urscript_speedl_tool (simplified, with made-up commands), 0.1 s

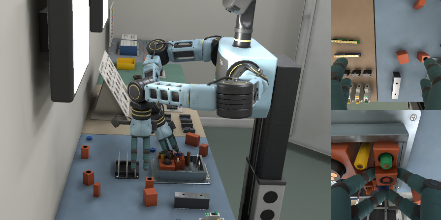R 77 772 1542, 46 89 3, -6 -1 100, 24, tips 19 -20 131, 19 21 131, -19 7 127, -19 -6 126. L -43 621 1195, 0 100 0, -6 0 100, 112, tips 19 66 131, 19 -66 131, -19 -66 131, -19 66 131. Base. Camera 1722, 2 36 93, 100 -6 0

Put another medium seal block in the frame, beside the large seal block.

right: speedl(in_tool([0.000, 0.000, 0.000, 0.00, 0.00, 0.00]), a=5)
right: rq_move(187)
right: set_thumb([0.000, -0.025, 0.001])
right: set_index([0.000, 0.026, 0.001])
right: set_middle([0.000, 0.023, 0.007])
right: set_ring([0.000, -0.024, 0.006])
left: speedl(in_tool([0.000, 0.000, 0.000, 0.00, 0.00, 0.00]), a=5)
left: rq_move(0)
left: set_thumb([0.000, 0.000, 0.000])
left: set_index([0.000, 0.000, 0.000])
left: set_middle([0.000, 0.000, 0.000])
left: set_ring([0.000, 0.000, 0.000])
set_base([0.000, 0.000, 0.00])
